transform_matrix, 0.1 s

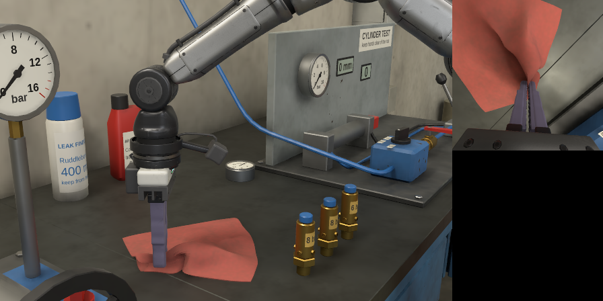R 420 290 16, -1 2 -100, -59 81 3, 3. Camera -49 746 361, 59 -76 -28, -79 -61 0
matrix: -0.809 -0.588 -0.014 0.420 -0.588 0.809 0.023 0.290 -0.002 0.027 -1.000 0.016; gripper: 0.003

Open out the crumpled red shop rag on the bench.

matrix: -0.809 -0.588 -0.003 0.418 -0.588 0.809 0.004 0.293 0.000 0.005 -1.000 0.013; gripper: 0.011
